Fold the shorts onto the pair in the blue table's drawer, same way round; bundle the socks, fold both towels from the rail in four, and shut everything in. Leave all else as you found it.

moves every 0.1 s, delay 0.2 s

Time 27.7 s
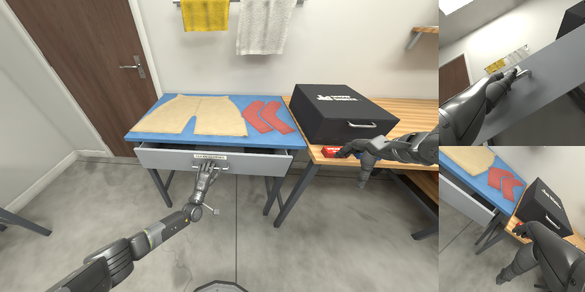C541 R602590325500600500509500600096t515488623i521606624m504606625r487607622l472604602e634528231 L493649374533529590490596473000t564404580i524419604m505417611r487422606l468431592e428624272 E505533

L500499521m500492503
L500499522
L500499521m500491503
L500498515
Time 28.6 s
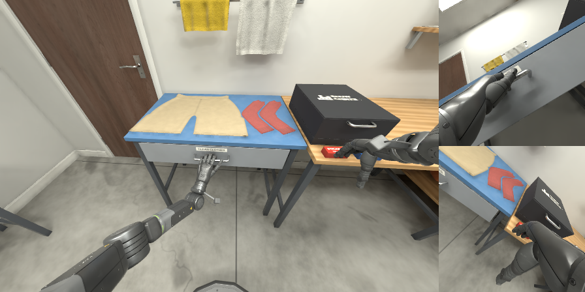C542 R602590325500600500509500600096t515488623i521606624m504606625r487607622l472604602e634528231 L494650385533530590489595472000t564404580i524419604m505416611r487422606l468432591e437619281 E505533

L499491498
L499487499
L498485500m500497501
L499484501m500499501
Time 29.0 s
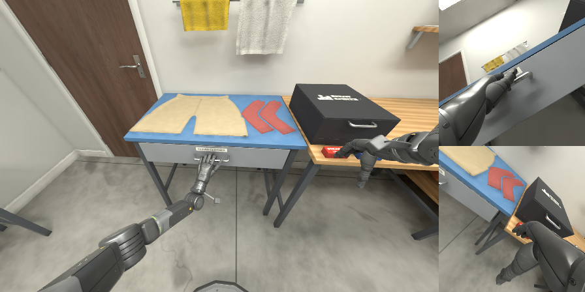C542 R602590325500600500509500600096t515488623i521606624m504606625r487607622l472604602e634528231 L494648383533530589489595471000t564404580i524419604m504411613r487422606l468432591e435619280 E505533

L499485501
L499484500m500501500e493502496
L498485500m500500499
L499485500m500501499
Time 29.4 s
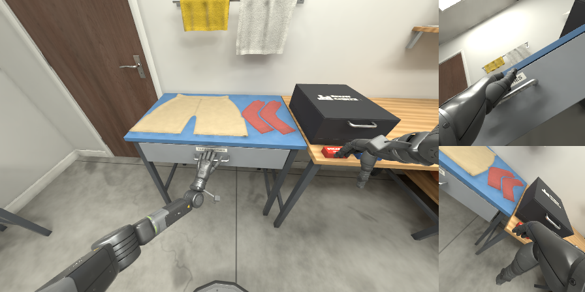C542 R602590325500600500509500600096t515488623i521606624m504606625r487607622l472604602e634528231 L494643383533531589490595471000t564404580i524419604m505412613r487422606l468432591e431619279 E505533

L499486498m500502499
L499487494499500500500m500502499
L498486483497497501500m500503499
L497483473494495502500m500502499
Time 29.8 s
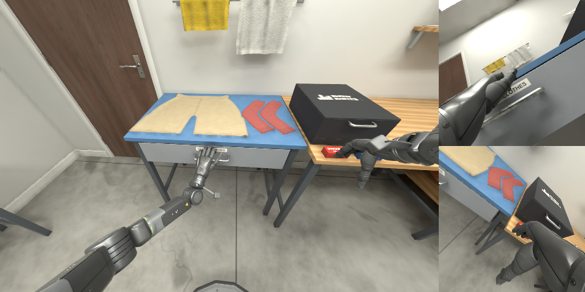C542 R602590325500600500509500600096t515488623i521606624m504606625r487607622l472604602e634528230 L494636383533531589489595471000t564404580i524419604m505413612r487422606l468432591e428620277 E505533

L497481467493494502500
L495480469492494502500
L493480480491495503500
L490478491490497503500
